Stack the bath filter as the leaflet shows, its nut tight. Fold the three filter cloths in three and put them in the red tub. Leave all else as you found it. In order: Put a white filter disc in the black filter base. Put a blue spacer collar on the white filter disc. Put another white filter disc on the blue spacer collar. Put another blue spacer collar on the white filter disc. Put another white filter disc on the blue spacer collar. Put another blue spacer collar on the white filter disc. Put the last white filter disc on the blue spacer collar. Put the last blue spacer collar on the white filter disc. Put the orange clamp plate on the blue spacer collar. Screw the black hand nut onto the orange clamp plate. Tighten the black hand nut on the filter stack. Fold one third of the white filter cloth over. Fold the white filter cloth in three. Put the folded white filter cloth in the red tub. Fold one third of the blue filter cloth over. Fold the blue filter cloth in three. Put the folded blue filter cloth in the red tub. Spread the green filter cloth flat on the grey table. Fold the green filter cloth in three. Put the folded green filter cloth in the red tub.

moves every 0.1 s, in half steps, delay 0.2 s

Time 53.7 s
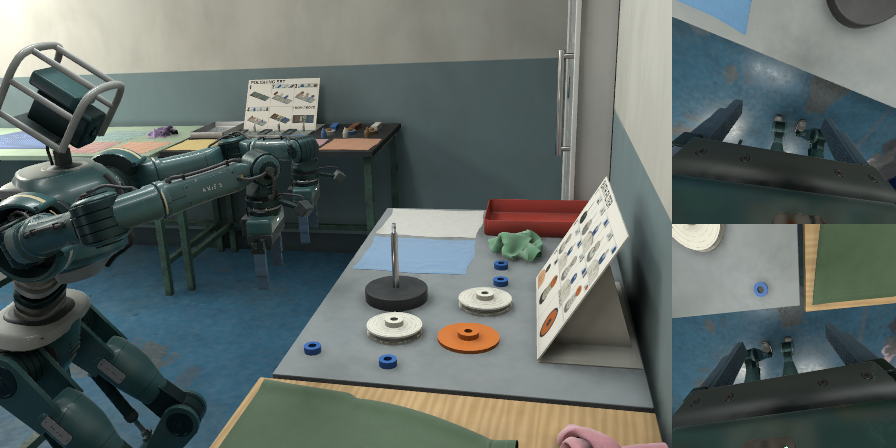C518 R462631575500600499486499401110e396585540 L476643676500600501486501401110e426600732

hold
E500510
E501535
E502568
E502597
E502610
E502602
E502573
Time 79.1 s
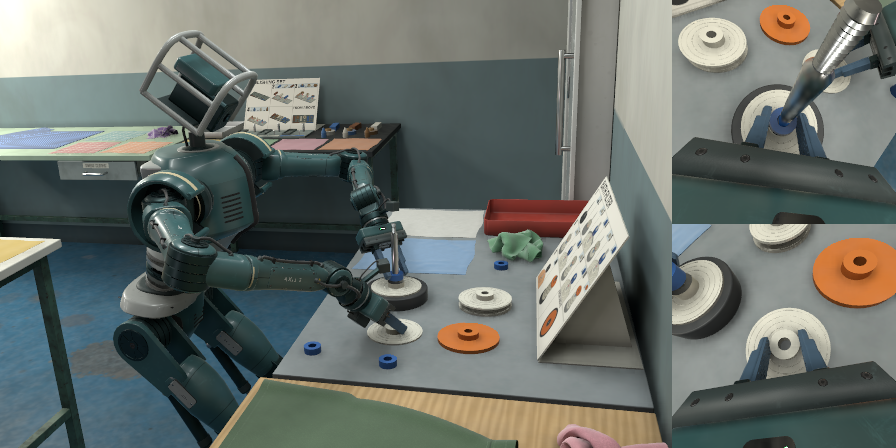C518 R523675602558571540556500417039e430611546 L528662644529571436409501459035e505620754

hold
hold
hold
L500500500500500500527
hold
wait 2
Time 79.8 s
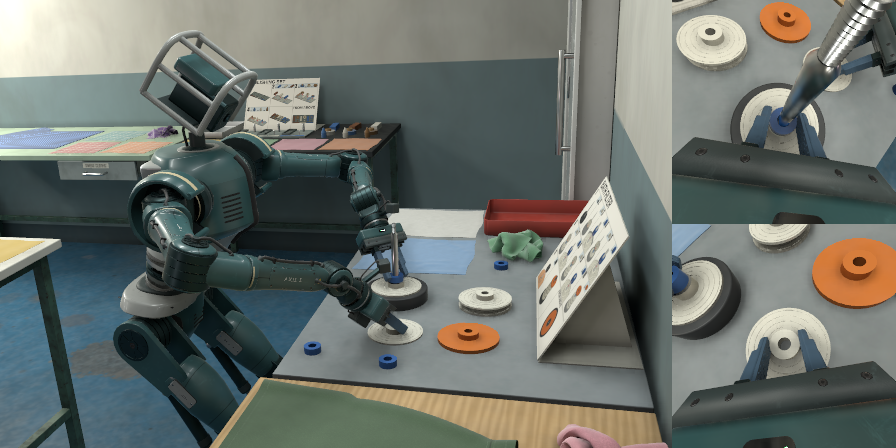C518 R523675602558571540556500417039e430611546 L528663644529571436409501459042e505620754

hold
hold
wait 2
R498494501 L499494504
R498486501 L497488511
R501474502 L491480519
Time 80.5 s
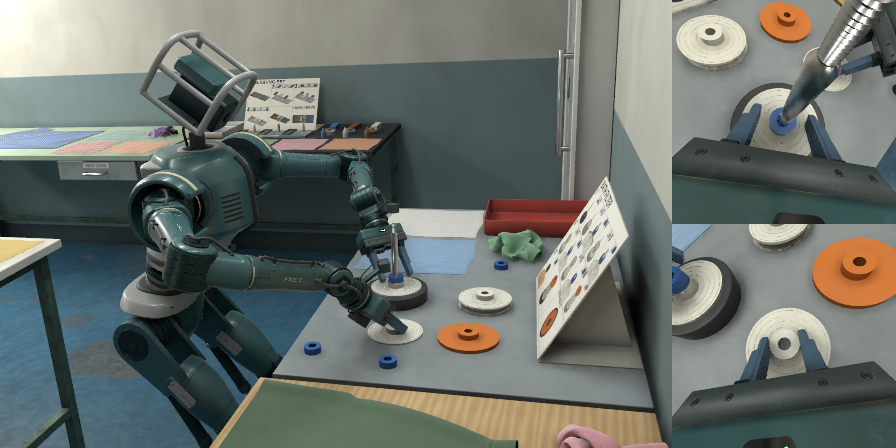C518 R523675602558571540556500417039e430610546 L528663644529571436409501459062e505620754

R501462504 L488474524
R500448508 L487468530
R501434512 L488466532
R501424518 L495468535500498500500
R502416524e502468501 L508476539500496500500
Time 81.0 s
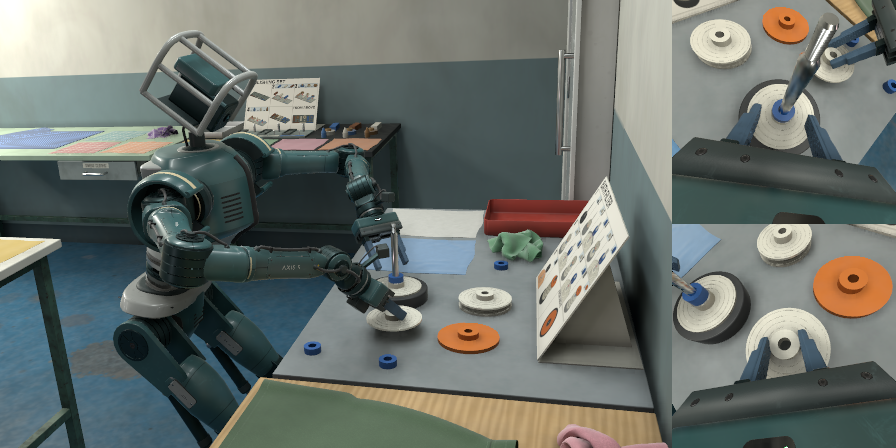C518 R523664604558571540556500417039e428607545 L525655651529571436409501459062e503617761

R501414527e508460506 L533486547500492500500
R503414526 L553496552500488500500e481488536
R501414527 L567504557500484500500
R503412526 L573504557500482500500
R501416527 L576508558502482501500
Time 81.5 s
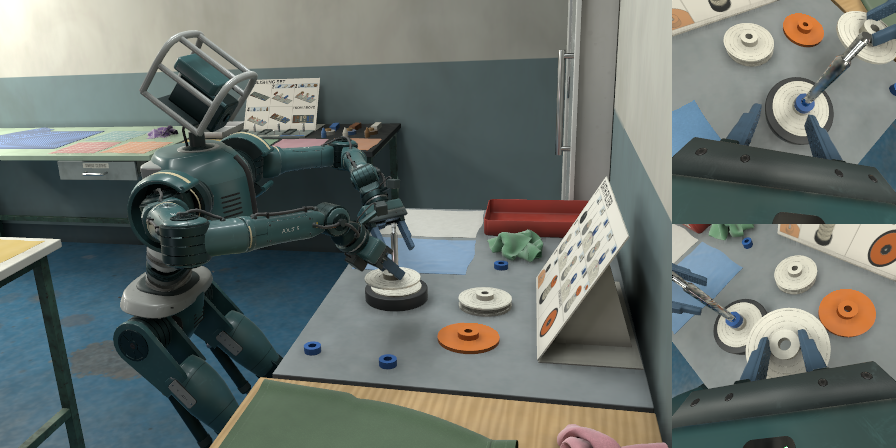C518 R524644609558571539556500417039e429600546 L533652662534571438412501453062e499614769

R503420528499500498500 L577508556502482499500
R504432538 L579510549500480500500
R505452548 L581512540500478500500
R506474561 L587514530500478500500
R508490568e541474530 L591514523499476498500e518502474
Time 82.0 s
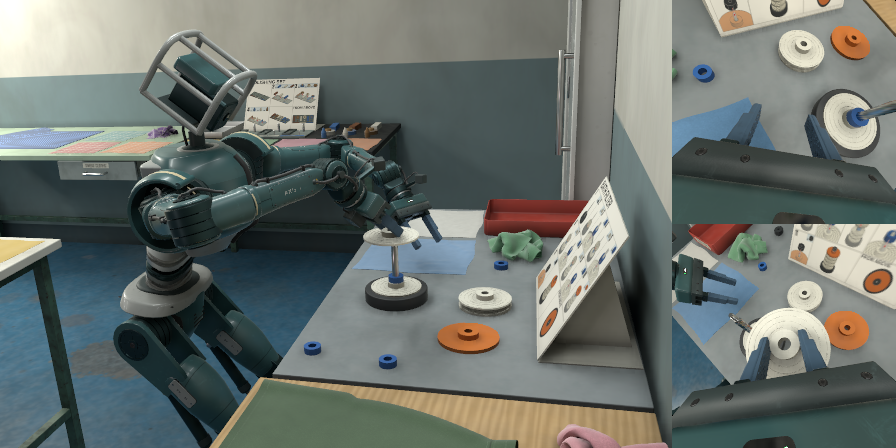C518 R525623619558571539556499417039e435590550 L555654676544571445422500437062e496614773

R508498577e545474536 L592516519499474498500e522502465
R509502578e547478537 L592514517499474498500e525504462
R508504575e546482539 L591516515500476500500
R509504570e544484540 L591516515500476500500
R507506556e533490530 L587518514499478498500
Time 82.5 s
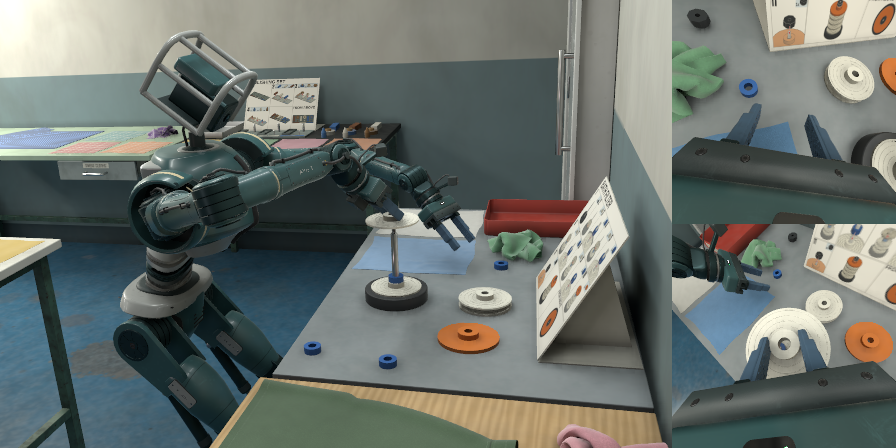C518 R527623638558571539556499417039e447584559 L579658681556571456438500422062e502615764

R505508540e525496522 L580518512499480498500
R501510520e513502511 L564520506499486498500
R500508506e502500501 L546520500499492498500
L529516499
L518510499500498500500
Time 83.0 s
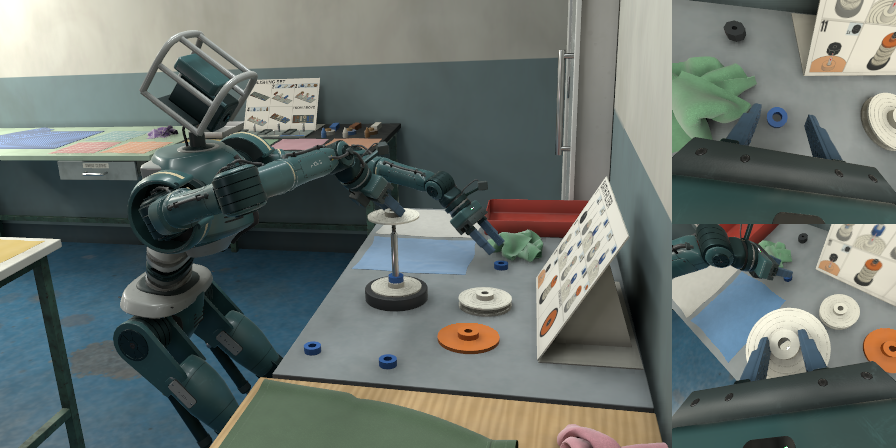C518 R528625647558571539556499417039e453583565 L598663683562570464450500414062e507618752

L508504500
hold
hold
L500500500
hold
R499502498 L500504500
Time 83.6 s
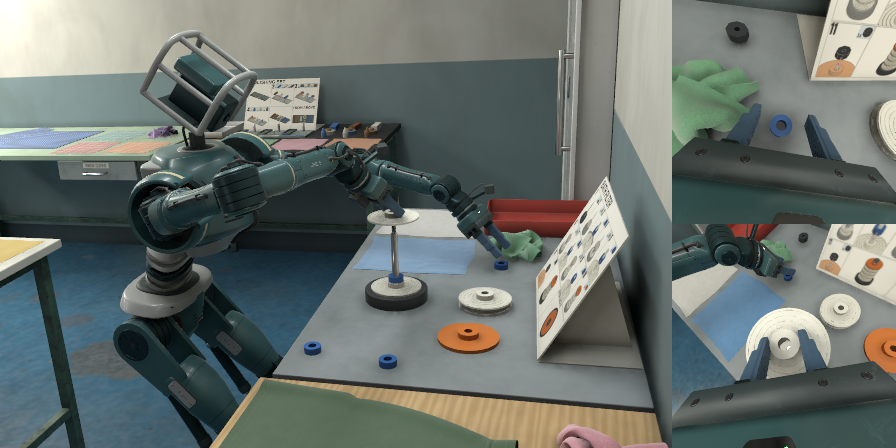C518 R528625647558571539556499417039e452583565 L600665683562570465450500413062e507619749

R499504498 L499510498
R501506496 L499520498
R501510496 L499526498
R501514496 L499530498
R499518498 L499526498
R499520498 L500522500
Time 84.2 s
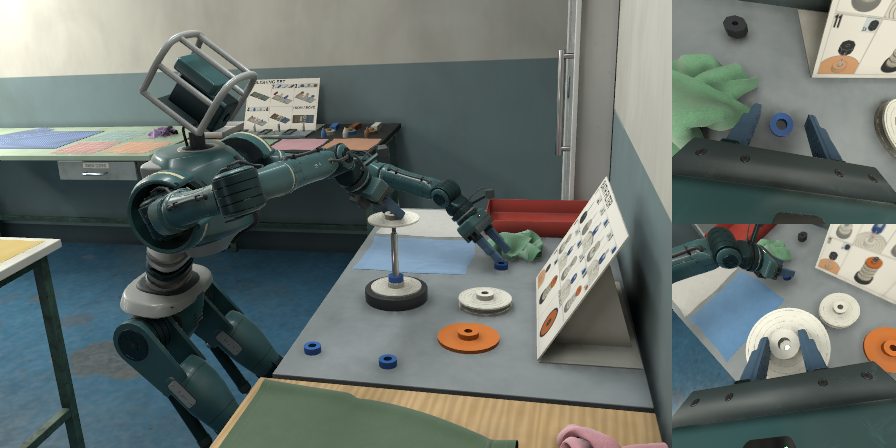C518 R528627646558571539556499417039e452584564 L600669683562570465450500413062e507621748

R499522498 L500516500
R500522500 L500512500
R498522501 L500506500
R498518501
R500516500 L500500500500502500496
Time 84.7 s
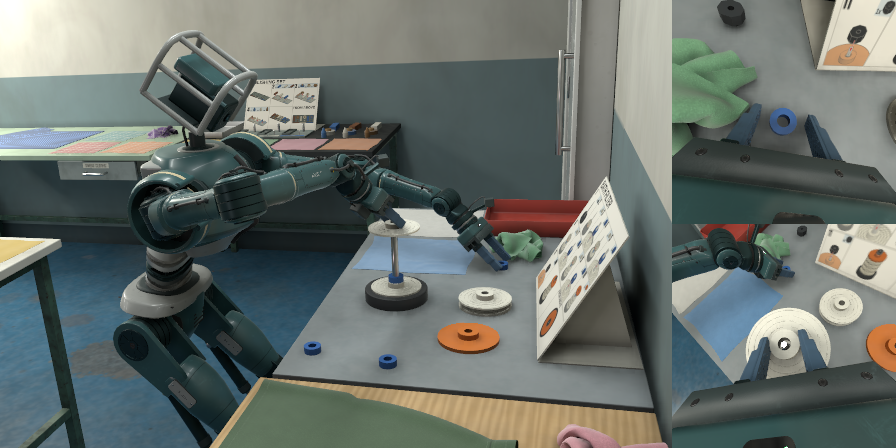C518 R528632646558571539556499417039e453587563 L600674683562570465450500413062e507623747

R502518499
R500522500 L500500500500500500496
R499528498 L500500500500500500496
R499532498
R500538500502500499500e504514499 L500500500500500500496
